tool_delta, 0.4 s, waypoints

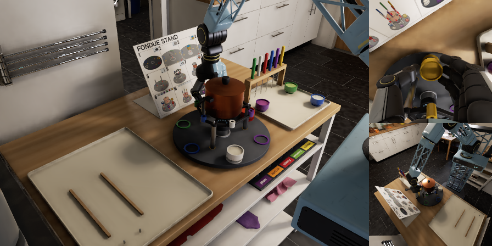R 107 660 1101, 4 100 1, 98 -4 21, 52, tips 0 -37 176, 30 31 178, 0 38 179, -30 31 178. Camera 727, 0 57 82, 100 0 0

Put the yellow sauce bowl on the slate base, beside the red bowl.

R500500514500500500485t500505499i500500500m500492498r500499500
